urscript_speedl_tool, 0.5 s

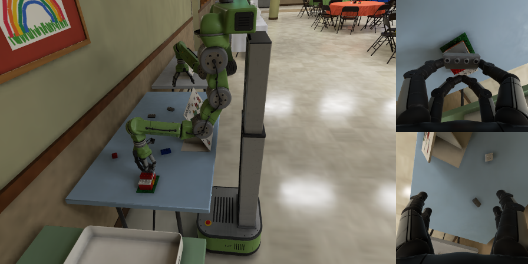R -145 637 1672, 0 100 0, -95 0 -31, 126, tips 18 -74 147, 18 74 147, -18 74 147, -18 -74 147. L -318 803 928, 0 100 1, 80 0 -60, 57, tips 18 35 146, 18 -38 146, -18 -5 147, -18 5 147. Base. Camera 1680, -3 54 84, 100 6 0

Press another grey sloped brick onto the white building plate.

speedl(in_tool([0.001, 0.001, -0.001, 0.00, 0.00, 0.00]), a=5) # right
rq_move(0) # right
set_thumb([0.000, 0.000, 0.000]) # right
set_index([0.000, 0.000, 0.000]) # right
set_middle([0.000, 0.000, 0.000]) # right
set_ring([0.000, 0.000, 0.000]) # right
speedl(in_tool([-0.096, 0.044, 0.040, 0.00, 0.01, -0.97]), a=5) # left
rq_move(170) # left
set_thumb([0.000, 0.000, 0.000]) # left
set_index([0.000, 0.000, 0.000]) # left
set_middle([0.000, 0.000, 0.000]) # left
set_ring([0.000, 0.000, 0.000]) # left
set_base([0.000, 0.000, 0.000])
